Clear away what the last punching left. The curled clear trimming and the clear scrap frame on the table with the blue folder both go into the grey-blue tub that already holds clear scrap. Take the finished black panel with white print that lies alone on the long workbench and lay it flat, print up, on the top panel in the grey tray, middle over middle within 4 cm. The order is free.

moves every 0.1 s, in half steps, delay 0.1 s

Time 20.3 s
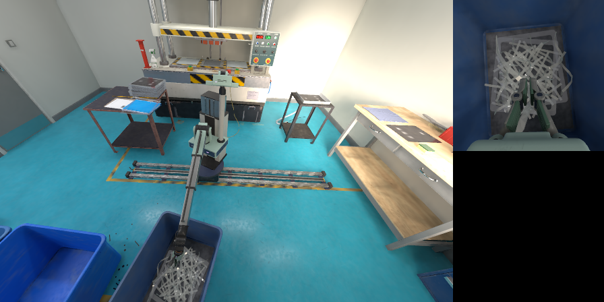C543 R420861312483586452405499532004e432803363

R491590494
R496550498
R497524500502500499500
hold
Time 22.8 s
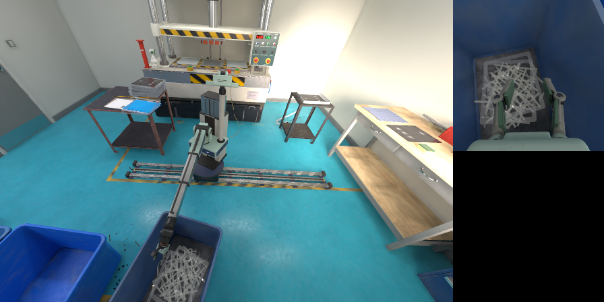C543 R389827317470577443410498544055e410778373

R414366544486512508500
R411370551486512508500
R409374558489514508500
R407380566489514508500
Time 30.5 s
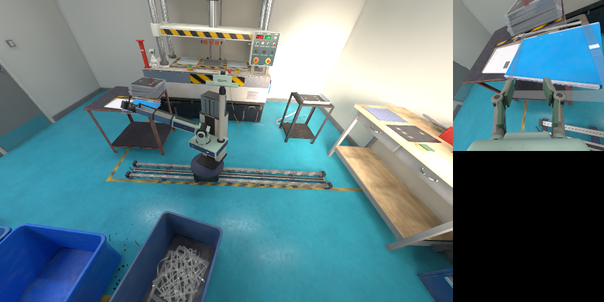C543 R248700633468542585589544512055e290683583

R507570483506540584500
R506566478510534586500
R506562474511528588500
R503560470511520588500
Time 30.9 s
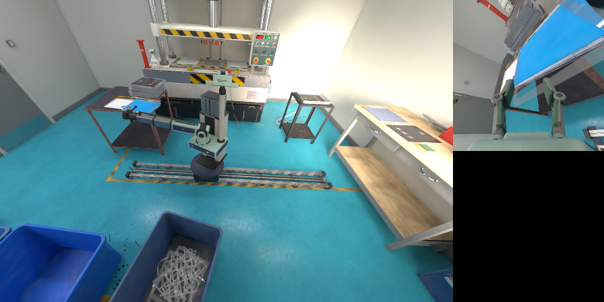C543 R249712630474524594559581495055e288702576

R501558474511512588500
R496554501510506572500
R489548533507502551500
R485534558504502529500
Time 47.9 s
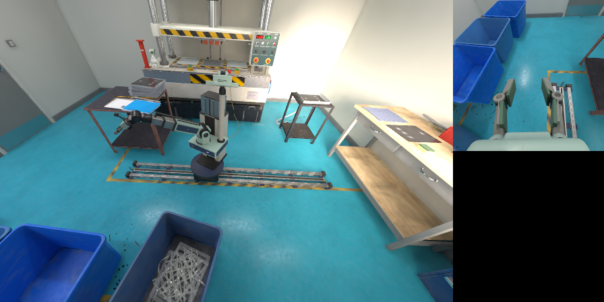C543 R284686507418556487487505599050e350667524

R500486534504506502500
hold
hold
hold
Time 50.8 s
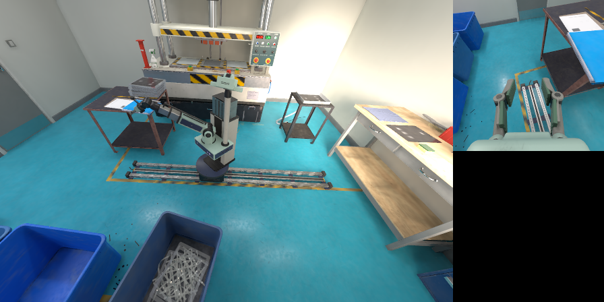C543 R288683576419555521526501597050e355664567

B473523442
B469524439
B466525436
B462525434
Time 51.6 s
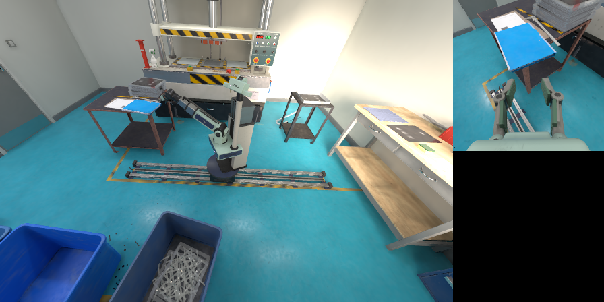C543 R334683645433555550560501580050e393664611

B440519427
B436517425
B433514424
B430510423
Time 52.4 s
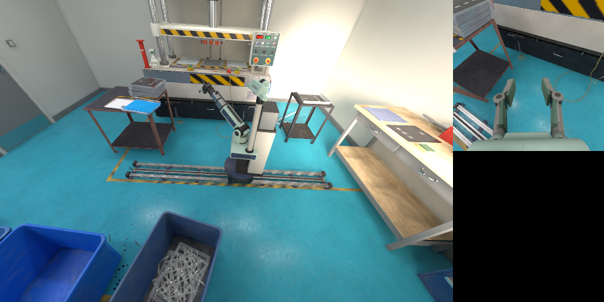C543 R438683715462555575590501545050e476664658

B425489421
B426483421
B427479421
B429476421
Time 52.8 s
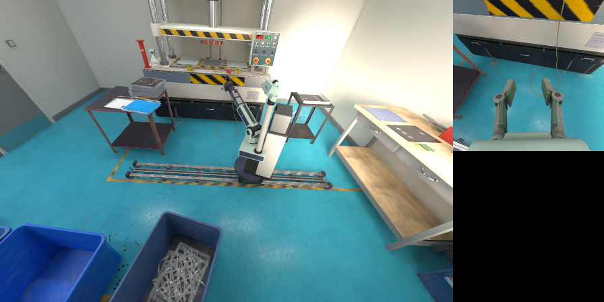C543 R507683741481555582598501522050e529664677

B433472422
B436469423
R499500498 B440467424
B444464425
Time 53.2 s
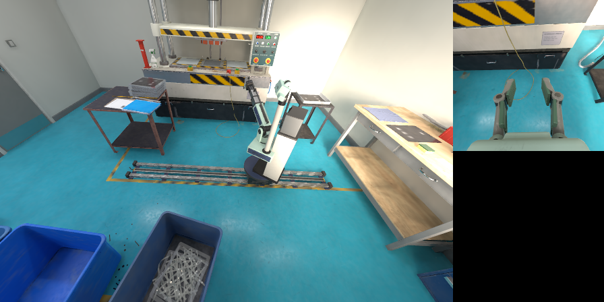C543 R588683760503555584600501495050e600664693

B449462426
B453461427
B457461429
B462461430
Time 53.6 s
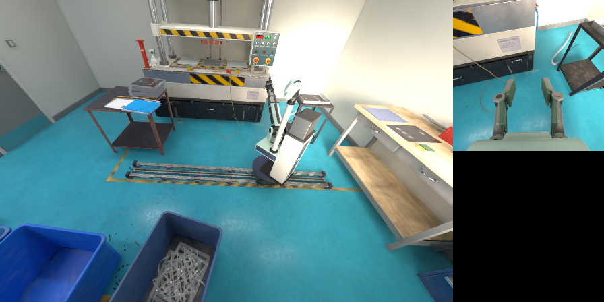C543 R648683765520555581597501476050e640664698

B467462432
B471463434
B475464436
B479466438
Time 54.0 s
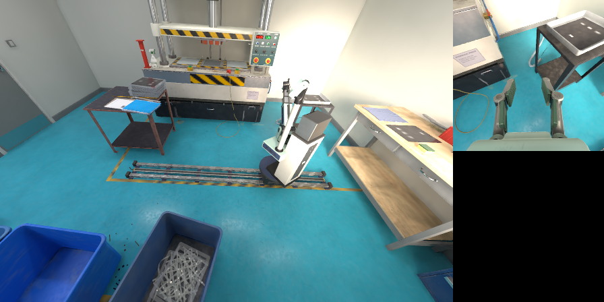C543 R709683763536555575590501456050e687664699

B482468441
B485471443
B488473446
B490475448
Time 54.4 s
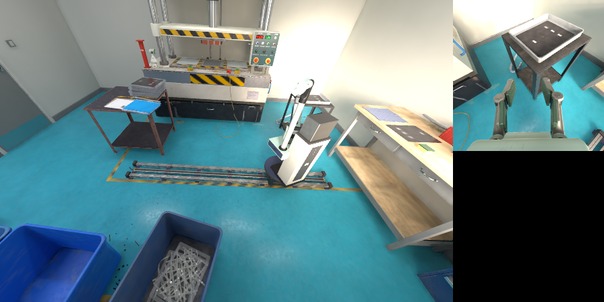C543 R758683755549555568580501440050e724664696

B492477451
B494480454
B495483457
B497485460
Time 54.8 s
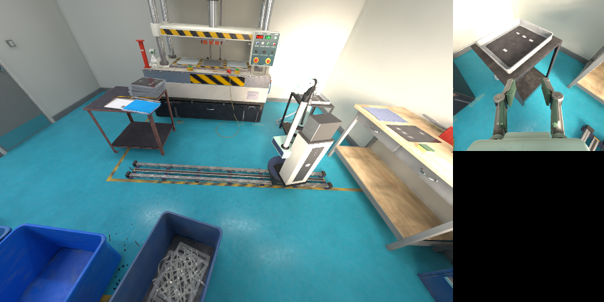C543 R795683744559555559570501429050e752664691

B498486463
B498488466
B498490470
B499492473
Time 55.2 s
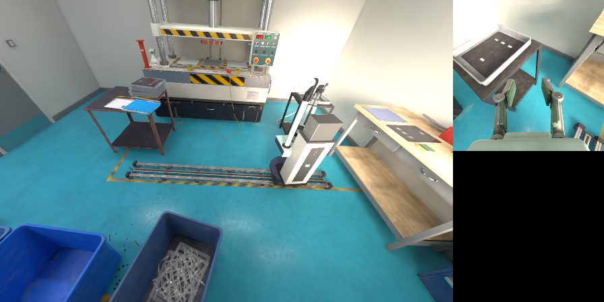C543 R819683733565555552562501421050e771664685

B500493476
B499494480
B499496483
B500497487
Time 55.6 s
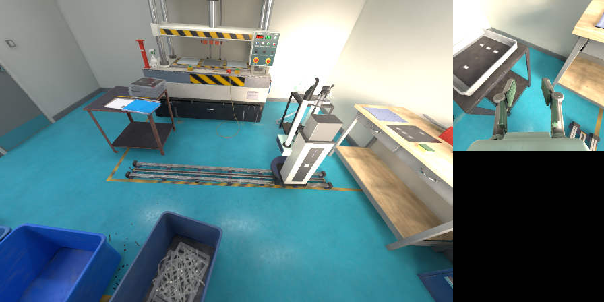C543 R834683724569555547555501417050e783664680

B500498490
B500498494
hold
hold
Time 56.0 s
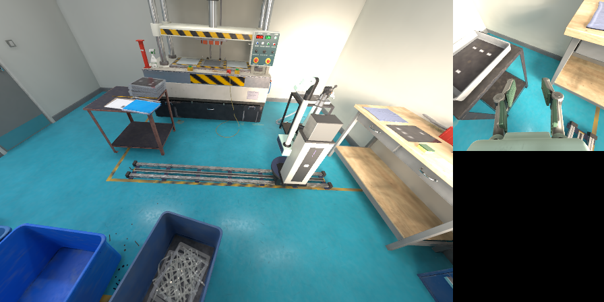C543 R839683722571555545553501415050e786664679

hold
R526496489500504500482
R557490474500510500500
R596482456500516500500
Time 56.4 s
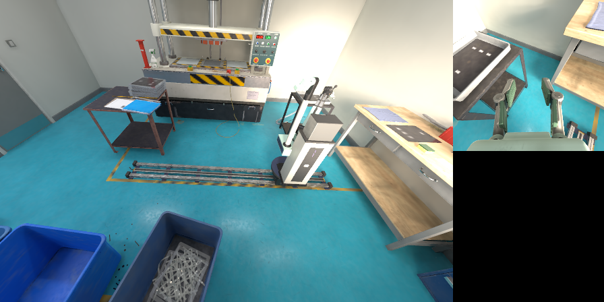C543 R841682721571555544552501414049e788664678

R622478440500520500500
R637474427498524501500
R643474415498526501500
R643472408498526501500
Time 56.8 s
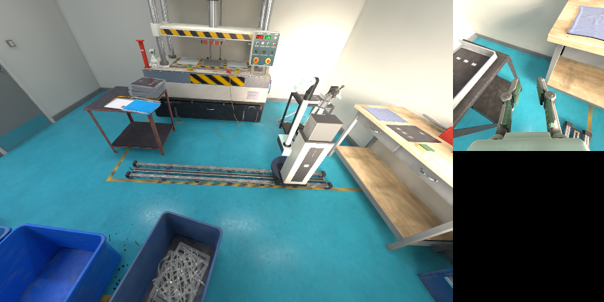C543 R858679712575555537543501410032e800661676

R640474400500526500500
R635474396500526500500
R631474391500526500500
R627474385500524500500
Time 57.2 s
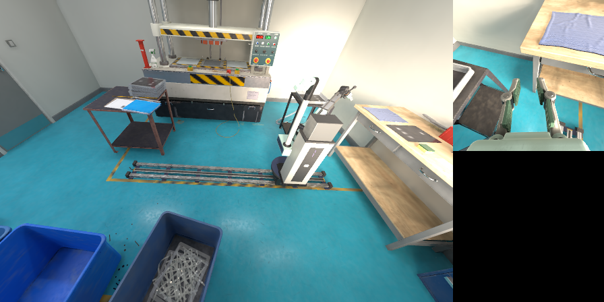C543 R882675696579556525529501404032e820656668

R623474380498524501500
R617476375497524500500
R613476373497524500500
R607476367499524498500
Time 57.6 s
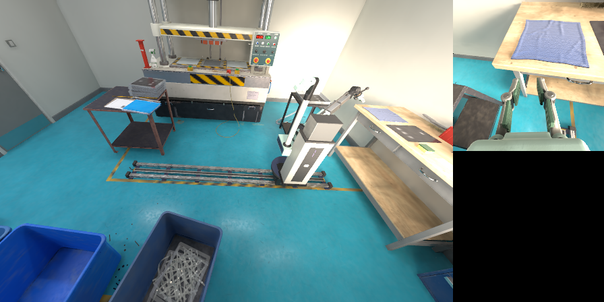C543 R905670673582556512514501401032e842650654

R602476363500524500500
R596476360500524500500
R594476356500524500500
R589478353500524500500
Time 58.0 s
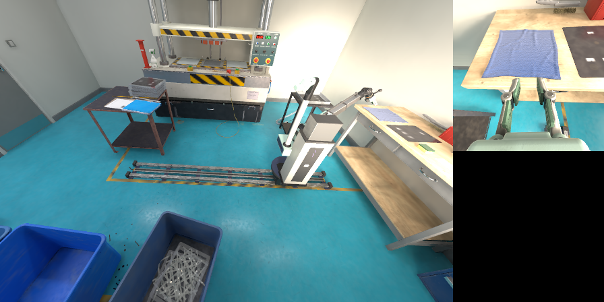C543 R921666652583556502502501400032e853647643

R582478350498522501500
R575478348498522501500
R570478344498522501500
R566478342500522500500
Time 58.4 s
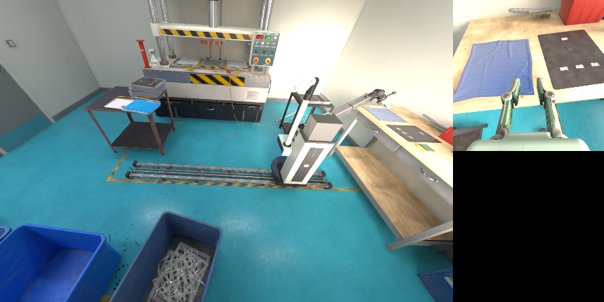C543 R935662627582557491489501401032e867642627

R561478338500522500500
R556478337499522498500
R548480337498522501500
R543480344498520501500
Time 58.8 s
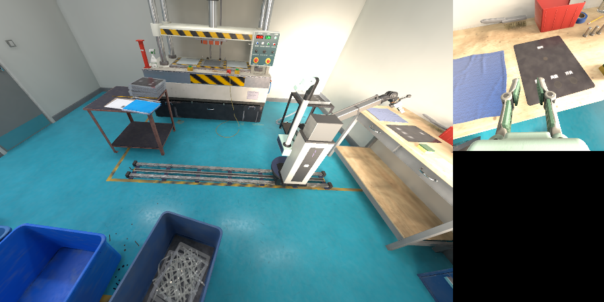C543 R946659599580557481476501403032e879639608

R536482354500518500500
R525486384500514500500
R517490417500512500500
R509494451
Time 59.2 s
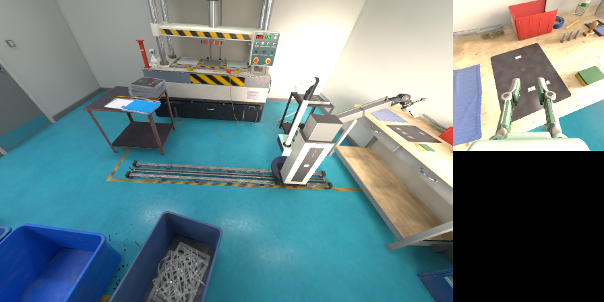C543 R952656574577558473466500406032e886635590

R506496474
hold
hold
R500500500
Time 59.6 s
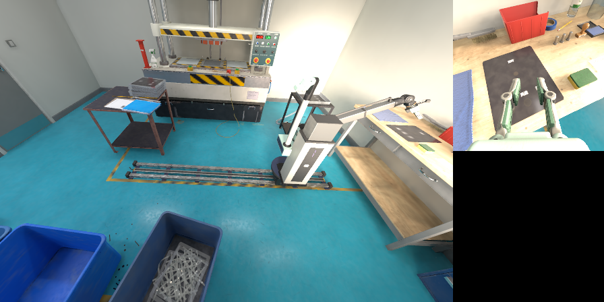C543 R953655568576558470463500407032e888634586

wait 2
R507524503
R515550504
R529584506
R537606508
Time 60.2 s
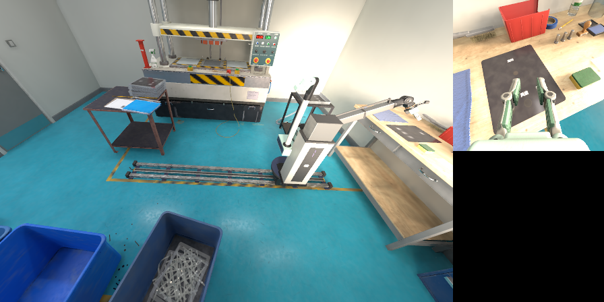C543 R955660568576558470463500407032e889637586

R541624510499500498500
R544634510
R541630510
R539616509
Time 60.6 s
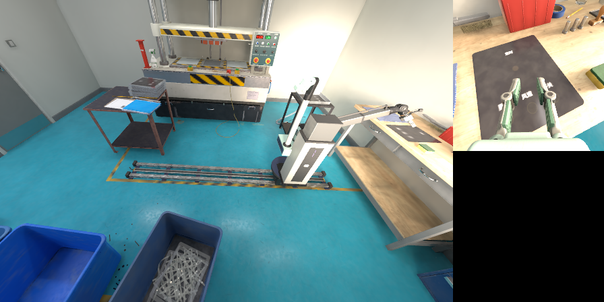C543 R962681570576557470463500407032e895655587

R530592508
R523568505
R512540503
hold
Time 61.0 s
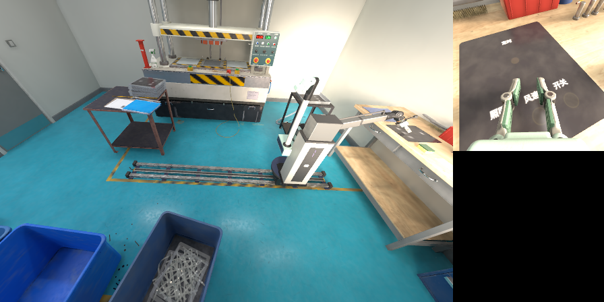C543 R967697571577557470463500407032e900672589

hold
hold
R500500500
hold
hold
R500500497
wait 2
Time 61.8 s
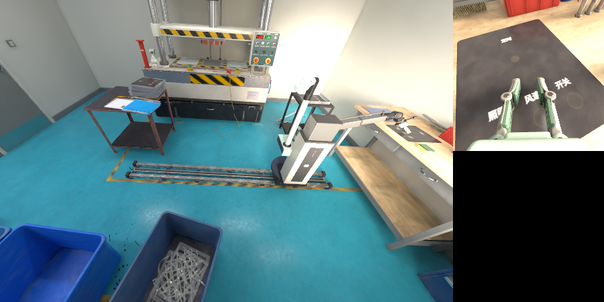C543 R968697571576557470463500407032e900672589

R500500500
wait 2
R500502500
R500506500
R500512500
R500514500
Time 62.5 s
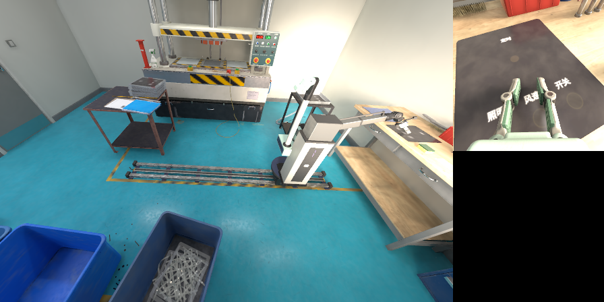C543 R968698571576557470463500407032e900673588

R500514500
R500514500
R500500500
hold
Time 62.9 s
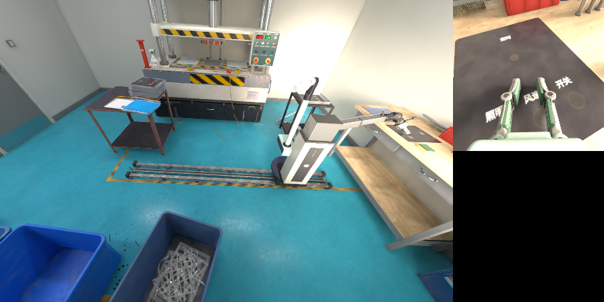C543 R968699571577556470463500407032e900674588

hold
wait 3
R500504500
R497506500
R484506499
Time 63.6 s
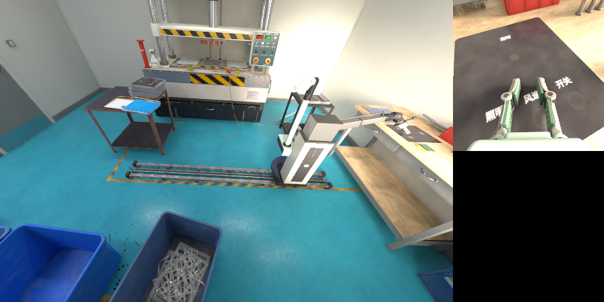C543 R968699571577557470463500407032e900674588

R469506498
R443506499
R422506497
R406506499
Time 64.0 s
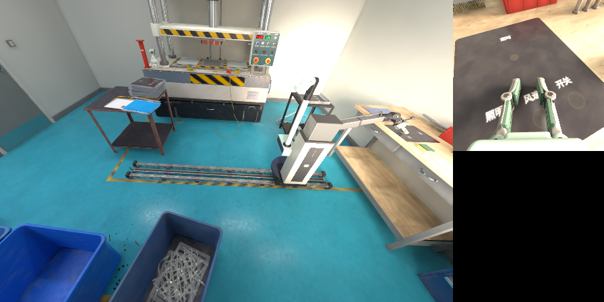C543 R962699570577556470463500407032e896674588

R402506497
R414506497
R433506496
R459506497
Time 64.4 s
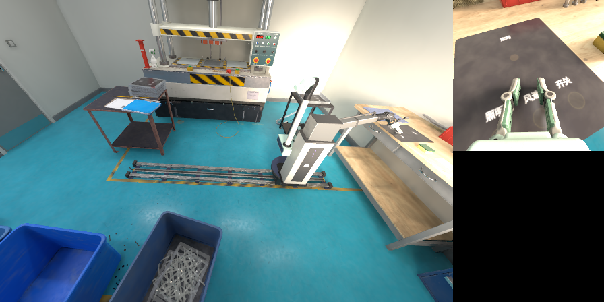C543 R946699570577556470464500407032e880675588

hold
hold
hold
hold
R483482500509500499500
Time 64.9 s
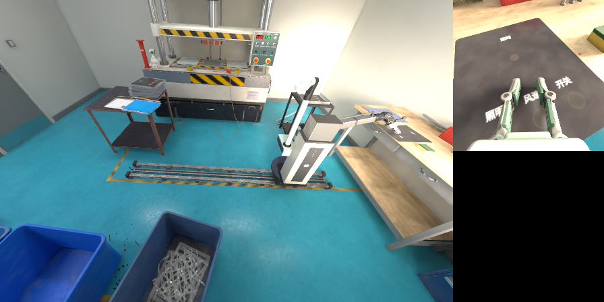C543 R943699570577556470464500407032e876675588

R463462500520502493500
R432458497540504481500
R406476496558506471500
R389496496570508464500
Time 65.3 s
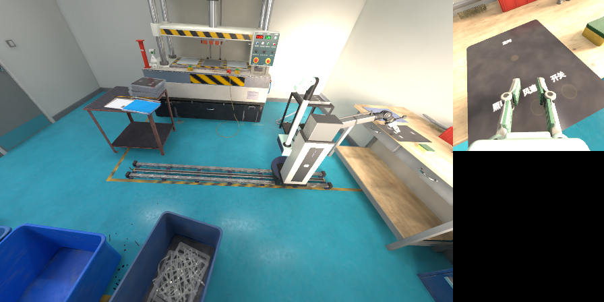C543 R936694570580555477463516409032e869672586

R384506497575508461500
R395514501580508460500
R408518502581508459500
R430520501581508459500
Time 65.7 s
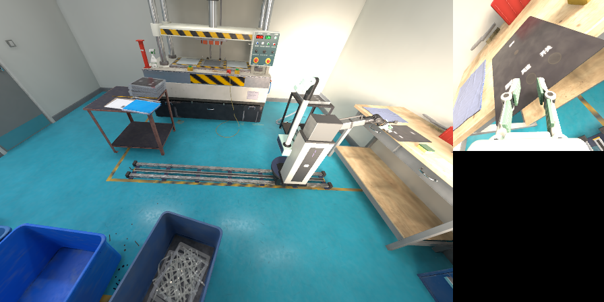C543 R917695570591541495468561428032e845679577

R447522498580508460500
R468526496580510460500
R485532496578510461500
R504532495569508466500
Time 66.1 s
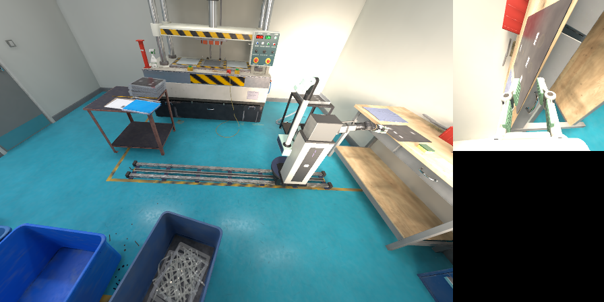C543 R908699570598518504484593467032e830694572

R521528495558508471500
R545520497539506482500
R562512500
R567504501508500497500
